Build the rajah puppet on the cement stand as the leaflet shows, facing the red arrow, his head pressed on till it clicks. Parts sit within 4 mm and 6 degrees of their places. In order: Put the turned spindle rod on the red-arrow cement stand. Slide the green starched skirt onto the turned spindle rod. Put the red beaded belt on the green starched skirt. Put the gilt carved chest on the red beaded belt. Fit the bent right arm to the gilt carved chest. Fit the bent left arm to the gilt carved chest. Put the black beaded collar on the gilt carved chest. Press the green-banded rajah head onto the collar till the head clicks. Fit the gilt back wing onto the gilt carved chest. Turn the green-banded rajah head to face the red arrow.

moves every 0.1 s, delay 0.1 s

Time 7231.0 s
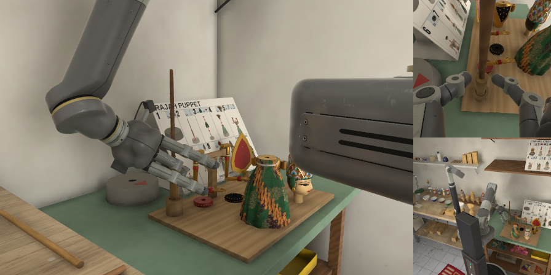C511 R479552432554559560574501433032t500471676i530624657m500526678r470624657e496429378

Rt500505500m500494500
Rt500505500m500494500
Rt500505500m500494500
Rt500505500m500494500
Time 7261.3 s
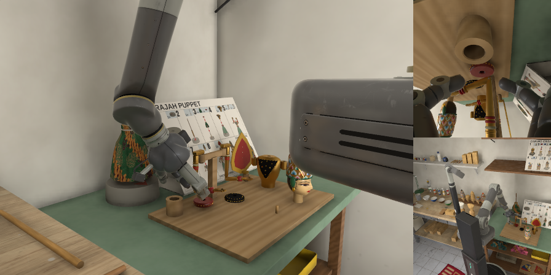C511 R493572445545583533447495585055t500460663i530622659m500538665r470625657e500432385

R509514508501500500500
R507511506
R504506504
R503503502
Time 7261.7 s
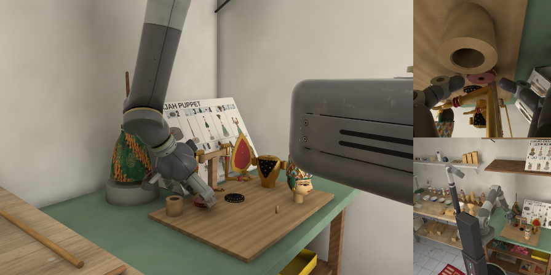C511 R497577449546582534447494585055t500460663i530622659m500538665r470625657e500436387

hold
hold
hold
R500500499
R500502499
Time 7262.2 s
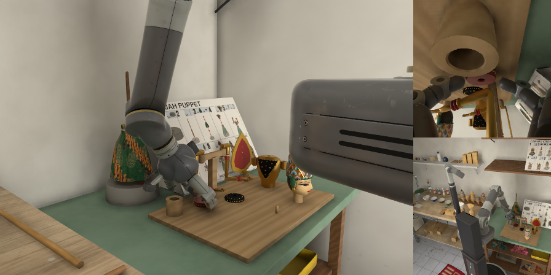C511 R497578449545582534447494585055t500460663i530622659m500538665r470625657e500436387

R500503500
R500503501
R500504500t500503496i500502498m500498498
R500506500t500503499i500501499m500496499r500498501
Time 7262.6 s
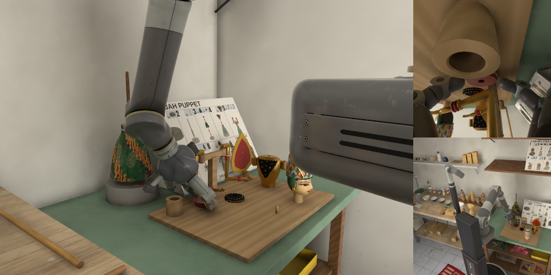C511 R497578449546582533447495585055t500460663i530622659m500538665r470625657e499437387

Rt500504500i500497502m500495499r500495505
R498503501t500503501i500495504m500495499r500493506
Ri500494505r500492506
Ri500497503m500498499r500492506
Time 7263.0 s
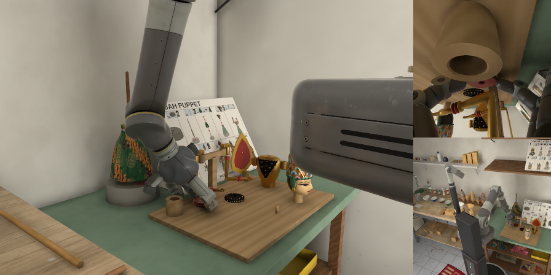C511 R497579449546582533447495585046t500463660i530615665m500533663r470619662e499437388

Rt500502500i500498501m500498498r500492506
Ri500498501r500492505
Rt500502499i500496503r500492505
R500503500t500503498i500494504m500495496r500494504
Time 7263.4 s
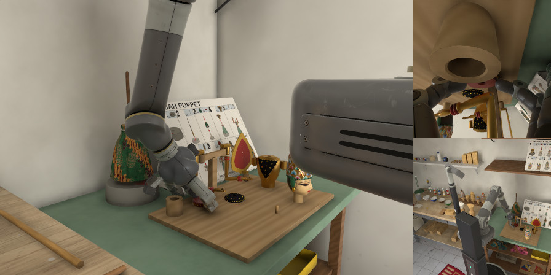C511 R497580449546583533447495585045t500464660i530611668m500532662r470608670e499438388

Rt500505497i500496503r500493504
Ri500499500m500496498
Ri500499500r500497501
Rr500498501
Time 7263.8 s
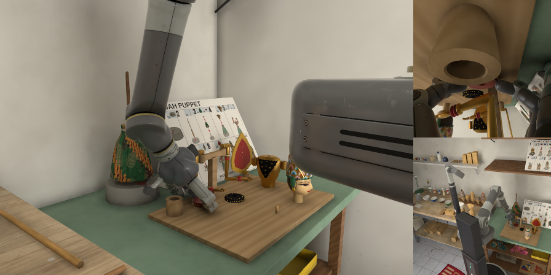C511 R497580449545583534447494585043t500465658i530610669m500531660r470601673e499438387

Ri500495503
R500499500500500500500i500493504
hold
R498498498499500500500t500504499m500495498
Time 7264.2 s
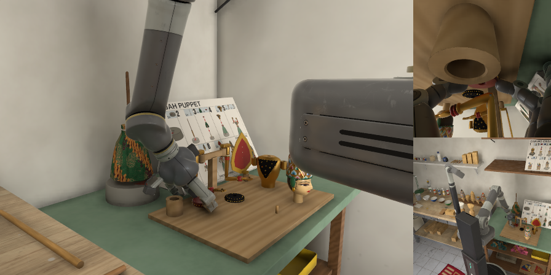C511 R497580449545583534447493585042t500466658i530606671m500531660r470600674e499437387

R495498496i500495503
R492498494
R489499493
R490499492
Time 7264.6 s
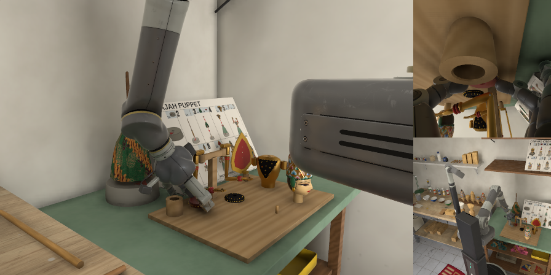C511 R494579447545583534447494585041t500466658i530602673m500531660r470600674e499437386

R493499490
R497498488
R503497487
R507495486
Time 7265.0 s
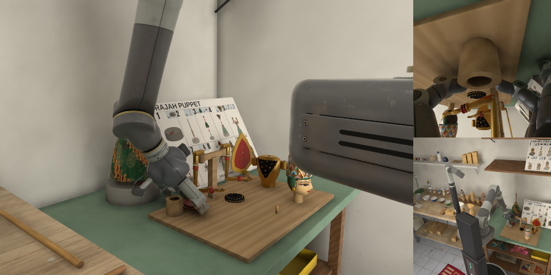C511 R492578442545583534447494585041t500466658i530601674m500531660r470600674e497436384

R508493486
R506489488
R503483491
R499477494
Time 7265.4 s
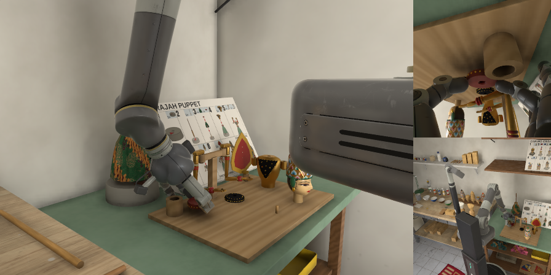C511 R495574436545583534447494585041t500466658i530601674m500531660r470600674e497431381

R497474494
R497476495
R497481497
R498489499
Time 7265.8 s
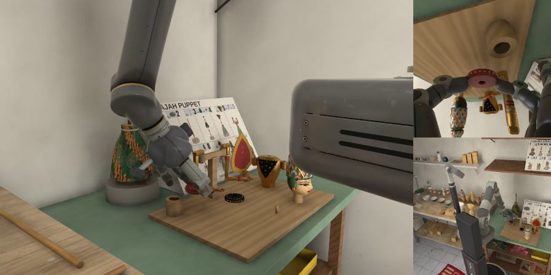C511 R493563434544583534447494585041t500466658i530601674m500531660r470600674e500422377

R499496500
hold
hold
R500497499
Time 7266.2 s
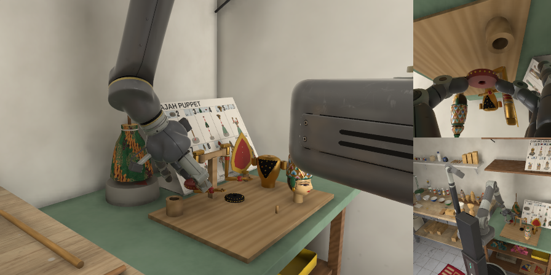C511 R493561434545583534447494585041t500466658i530601674m500531660r470600674e501420376

R499493499
R495482497500498499500
R491470495500496499500
R486459494501494499500e514474485
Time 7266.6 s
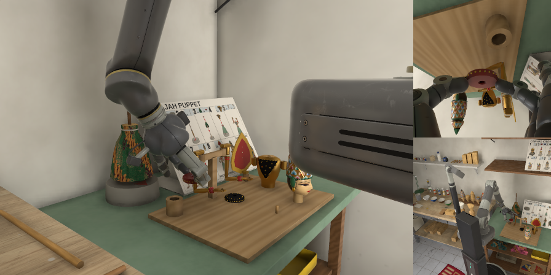C511 R491556433545583535445494584041t500466658i530601674m500531660r470600674e502417374

R484453493501492499500e516472483
R482451495500491499500
R480451496500491499500
R478452498501491498500
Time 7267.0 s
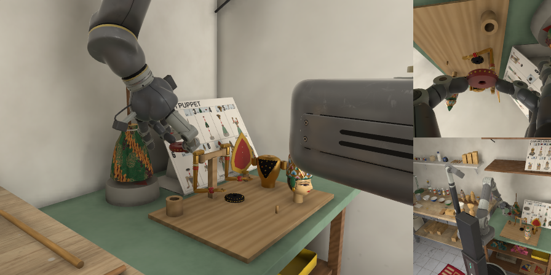C511 R484535431540582541435494576041t500466658i530601674m500531660r470600674e509405367

R477453500501490498500
R475453503501489498500
R474455507501488499500
R472458511502486499500
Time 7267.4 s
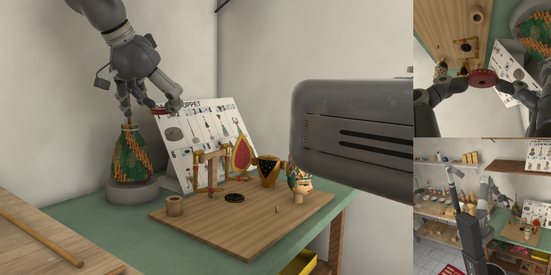C511 R473513431534581548423495564041t500466658i530601674m500531660r470600674e515397359

R472461516502485498500
R472466521502484498500
R473471526502484499500
R477477531502483500500
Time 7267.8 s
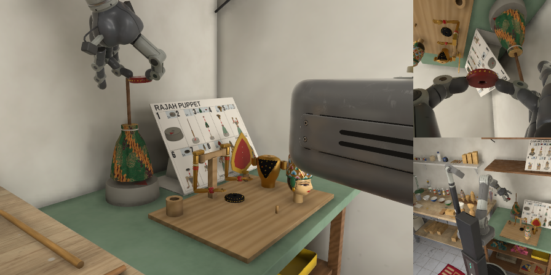C511 R460497440524579557410495544041t500466658i530601674m500531660r470600674e518394356

R480482534502482500500
R485488537503482500500
R490492540503482500500
R497495541502483500500
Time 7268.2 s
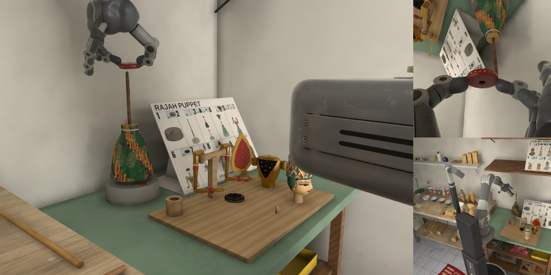C511 R452490455508577563402496518041t500466658i530601674m500531660r470600674e519394360

R502498539502484500500
R504499530502487501500
R503500519501492501500
R502500509501496501500
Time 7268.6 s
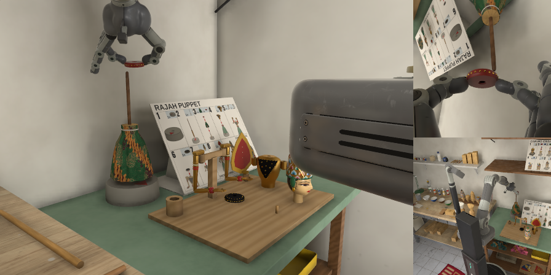C511 R452488471494575566400496496041t500466658i530601674m500531660r470600674e524395368

hold
hold
hold
R495500499
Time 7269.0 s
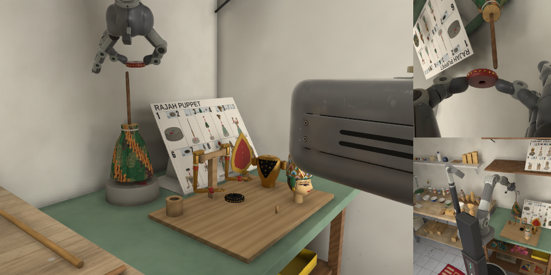C511 R452488472493575566400496495041t500466658i530601674m500531660r470600674e525395368

R489500498
R486502497500500501500
R488504497
R493504498500499500500
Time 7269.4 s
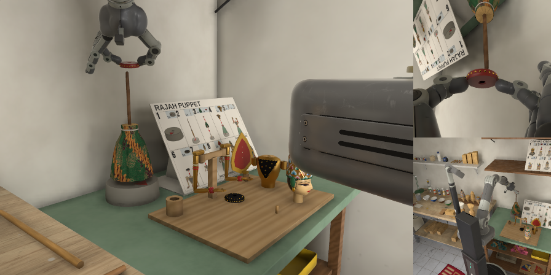C511 R447489471493575566400495495041t500466658i530601674m500531660r470600674e522397368

R498505500
R500507500
R501507500
R500505500
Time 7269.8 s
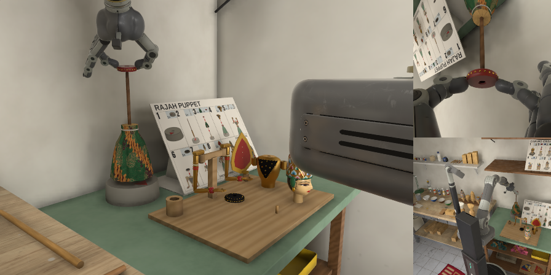C511 R447492471492575566400495494041t500466658i530601674m500531660r470600674e521398369

R500503500
R500501500
hold
hold
R500502500
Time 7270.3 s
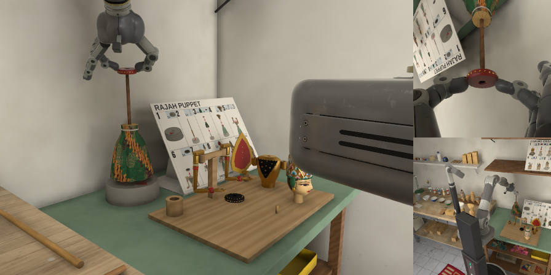C511 R447493471492575566400495494041t500466658i530601674m500531660r470600674e521398369

R500507500
R500518500
R500528500
R500538500
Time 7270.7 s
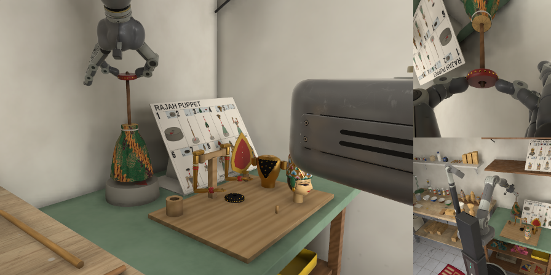C511 R446500471492575566400495494041t500466658i530601674m500531660r470600674e518400370

R500544500e486516510
R500545500
R501543501499501500500
R500536500
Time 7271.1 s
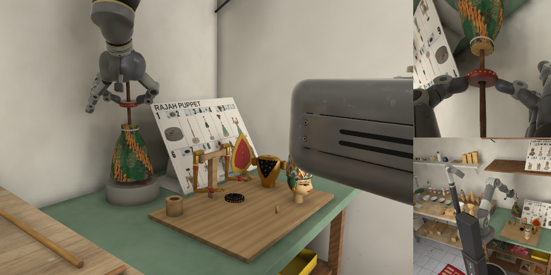C511 R447520471493575565400495495041t500466658i530601674m500531660r470600674e511408375

R500527500
R501515500
R501507500
hold
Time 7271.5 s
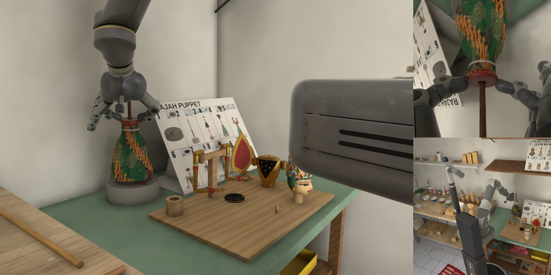C511 R447528471493576565400495495041t500466658i530601674m500531660r470600674e508412376

hold
hold
Rm500496500
Rt500501500m500499500
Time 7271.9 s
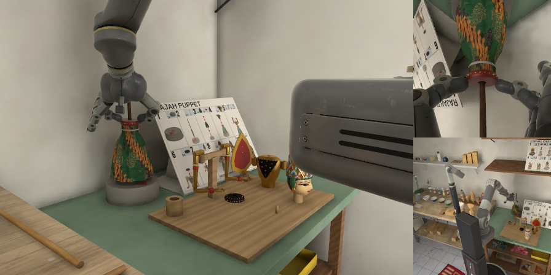C511 R447528471493576565400495495041t500466658i530601674m500531660r470600674e508412376

Rt500499500m500501500
Rt500497500m500502499
Rt500496500m500503500
Ri500510494m500503500r500510494
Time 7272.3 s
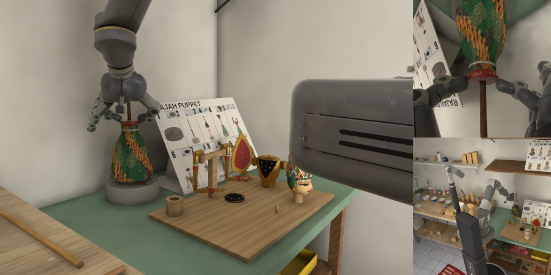C511 R447528471493576565400495495044t500465658i530601674m500532660r470600674e508412376

Rt500498500i500516490r500516490
Ri500516489r500516490
Rt500498503i500513490m500504505r500514490
R500499500t500497505i500509492r500510492
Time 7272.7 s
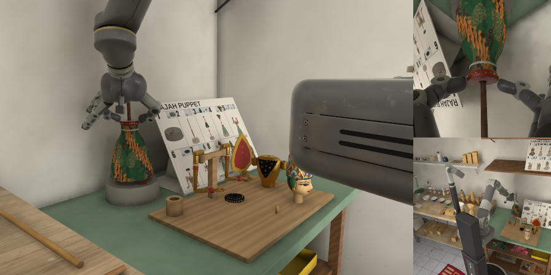C511 R447528471493576565400495495048t500463658i530616664m500535660r470616664e508412376

Rt500497505i500507494
R500498500r500504496
R500497499
R500495496i500501499
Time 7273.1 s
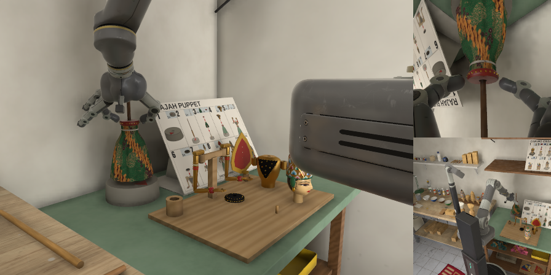C511 R447527471493576565400495495055t500460663i530624658m500538665r470623658e508412376

R501492493
R502487489
R502484486
R502486488500500500500
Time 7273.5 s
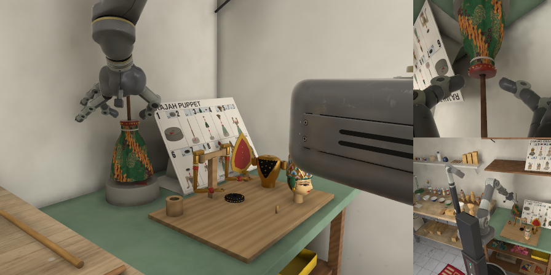C511 R447523467493575565400495495055t500460663i530624657m500538665r470624657e510409373

R501490492
R501495496
hold
hold
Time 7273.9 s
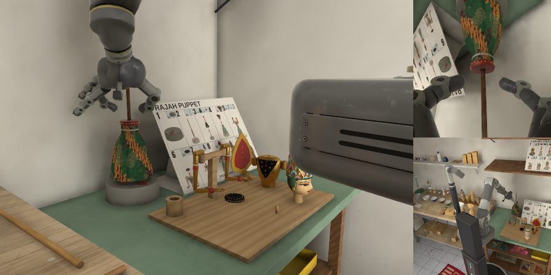C511 R447519464493575565400495495055t500460663i530624657m500538665r470624657e512405370

hold
Rt500498502m500502502
Rt500486510m500514509
Rt500468515m500532514
Rt500459512m500539511
Rt500465505m500533505
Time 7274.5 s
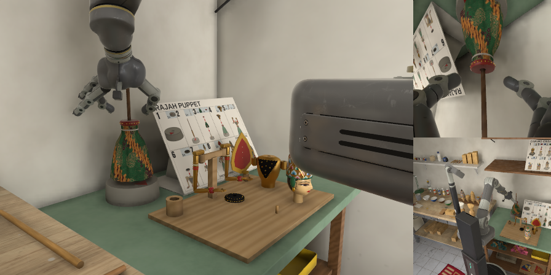C511 R447519464493575565400495495083t500447672i530624657m500554675r470624657e512405370

Rt500479500m500519500
Rm500511499
Rt500493498m500505499
Rt500495498
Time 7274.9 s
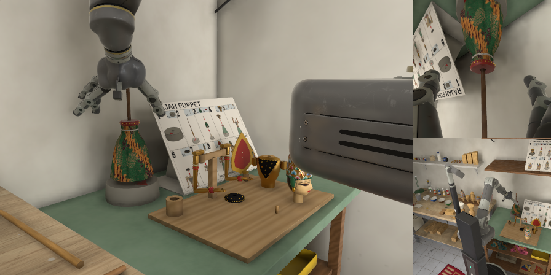C511 R447519464493575565400495495152t500412678i530624657m500589679r470624657e512405370

R502497498500501501500t500505499m500491500
R505492496499502503500t500510499m500488499
R510483492497505506500t500510499m500490499
R517475488494508509500t500509499m500490499
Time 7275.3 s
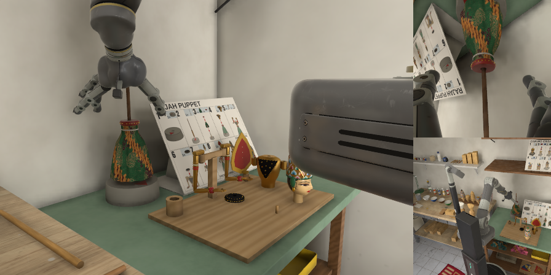C511 R449517463492576565400491497139t500417677i530624657m500580679r470624657e515401368

R523470486493510511500t500507500m500488500
R527470486492511512500t500507500m500488500
R530472488491511512500t500507500m500488500
R532475491491512512500t500507499m500488500
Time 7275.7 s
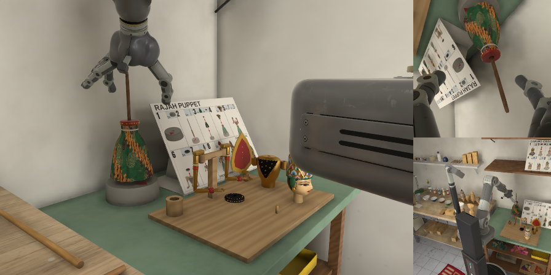C511 R459504456487580558404475514118t500425676i530624657m500567678r470624657e530390363

R535478493491512512500t500507499m500488500
R537482495490512511500t500508499m500488500
R538486497490512510500t500509500m500488500
R538490500490512510500t500509500m500495500
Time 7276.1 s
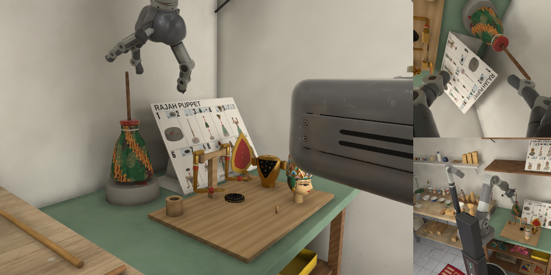C511 R472496453483584552413462532098t500433676i530624657m500554678r470624657e542384359

R539493502491512510500t500510500m500495500
R540496503491512510500t500510500
R541500505490512509500t500510500
R541504507490512509500t500509500
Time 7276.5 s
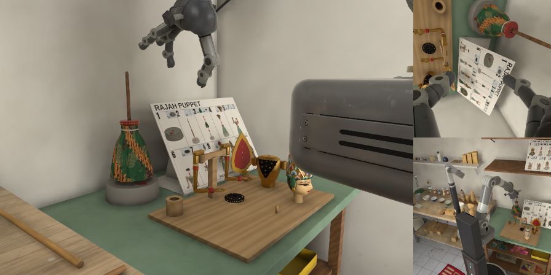C511 R489493453478587544428455553081t500443676i530624657m500547678r470624657e554381354

R541508509490512509500t500501500i500499501m500495500r500499501
R540510510490512508500t500502500i500501500m500499500r500501500
R539514512490512508500t500502500i500500501m500497500r500500501
R539518513489512508500t500504500i500501500m500502500r500501500
